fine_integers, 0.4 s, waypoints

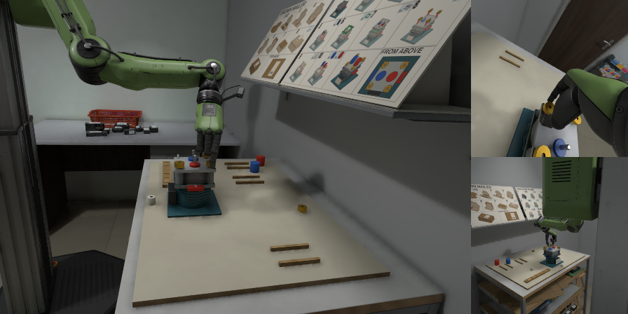R 420 -546 967, 1 1 -100, -37 -93 -1, 17, tips 16 25 124, 15 70 125, 6 43 74, -10 40 66. Base. Camera 172 -1184 1193, 42 86 -30, 91 -42 7
41978,-54643,96748,-30765,5925,-79,1677,1554,2465,12424,1476,6953,12513,620,4330,7429,-975,4024,6555,0,0,0

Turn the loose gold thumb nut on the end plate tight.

41118,-53470,96813,-30870,6055,-79,1668,1539,2455,12423,1563,6862,12551,612,4330,7439,-976,4018,6527,2,0,1
